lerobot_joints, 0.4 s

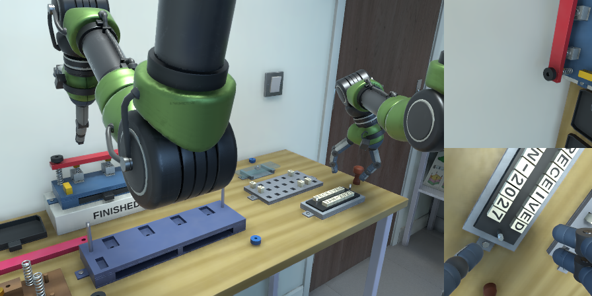R joints 31 -3 98 -27 -101 -72, 391 -431 87, 22 9 -97, 76 61 22, 61, tips 0 -40 145, 12 38 146, -12 38 147. L joints 0 9 113 0 -105 0, 636 221 302, 83 0 -55, -55 0 -83, 126, tips 0 75 145, 12 -74 147, -12 -74 147. Torso joints 842. Base. Camera -135 384 471, 77 -55 -34, -58 -82 2
{"right_j1.pos": 30.7, "right_j2.pos": -2.5, "right_j3.pos": 97.6, "right_j4.pos": -26.8, "right_j5.pos": -100.8, "right_j6.pos": -71.7, "right_grip.pos": 48, "right_thumb_x.pos": 0.0, "right_thumb_y.pos": -39.6, "right_thumb_z.pos": 145.5, "right_index_x.pos": 11.5, "right_index_y.pos": 38.1, "right_index_z.pos": 146.5, "right_middle_x.pos": -11.5, "right_middle_y.pos": 38.0, "right_middle_z.pos": 146.6, "left_j1.pos": 0.0, "left_j2.pos": 8.8, "left_j3.pos": 112.6, "left_j4.pos": -0.2, "left_j5.pos": -104.7, "left_j6.pos": -0.1, "left_grip.pos": 100, "left_thumb_x.pos": 0.0, "left_thumb_y.pos": 75.2, "left_thumb_z.pos": 145.4, "left_index_x.pos": 11.5, "left_index_y.pos": -74.1, "left_index_z.pos": 146.5, "left_middle_x.pos": -11.5, "left_middle_y.pos": -74.1, "left_middle_z.pos": 146.5, "t1.pos": 842.2, "forward.pos": 0.0, "left.pos": 0.0, "turn_left.pos": 0.0}

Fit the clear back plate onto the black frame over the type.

{"right_j1.pos": 29.3, "right_j2.pos": -0.6, "right_j3.pos": 95.5, "right_j4.pos": -14.4, "right_j5.pos": -107.4, "right_j6.pos": -38.4, "right_grip.pos": 48, "right_thumb_x.pos": 0.0, "right_thumb_y.pos": -39.7, "right_thumb_z.pos": 145.4, "right_index_x.pos": 11.5, "right_index_y.pos": 38.2, "right_index_z.pos": 146.5, "right_middle_x.pos": -11.5, "right_middle_y.pos": 38.4, "right_middle_z.pos": 146.6, "left_j1.pos": 0.0, "left_j2.pos": 8.8, "left_j3.pos": 112.6, "left_j4.pos": -0.1, "left_j5.pos": -104.7, "left_j6.pos": -0.1, "left_grip.pos": 100, "left_thumb_x.pos": 0.0, "left_thumb_y.pos": 75.2, "left_thumb_z.pos": 145.4, "left_index_x.pos": 11.5, "left_index_y.pos": -74.1, "left_index_z.pos": 146.5, "left_middle_x.pos": -11.5, "left_middle_y.pos": -74.1, "left_middle_z.pos": 146.5, "t1.pos": 842.2, "forward.pos": 0.0, "left.pos": 0.0, "turn_left.pos": 0.0}
